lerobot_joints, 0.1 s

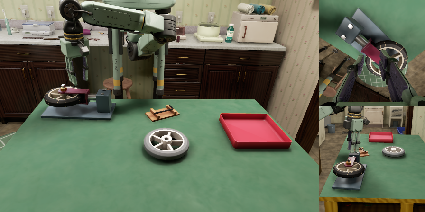R joints -24 117 78 91 57 100 -110, 643 -239 154, -8 -2 -100, 58 -81 -3, 36. Torso joints 593. Base. Camera 1481 -32 486, -87 11 -48, 10 99 4
{"j1.pos": -23.5, "j2.pos": 117.0, "j3.pos": 78.3, "j4.pos": 91.2, "j5.pos": 57.2, "j6.pos": 99.8, "j7.pos": -109.7, "grip.pos": 30, "t1.pos": 593.0, "forward.pos": 0.0, "left.pos": 0.0, "turn_left.pos": 0.0}

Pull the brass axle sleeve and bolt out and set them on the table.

{"j1.pos": -15.2, "j2.pos": 117.8, "j3.pos": 79.5, "j4.pos": 88.4, "j5.pos": 60.6, "j6.pos": 100.1, "j7.pos": -102.4, "grip.pos": 30, "t1.pos": 593.0, "forward.pos": -0.2, "left.pos": -0.1, "turn_left.pos": 0.0}
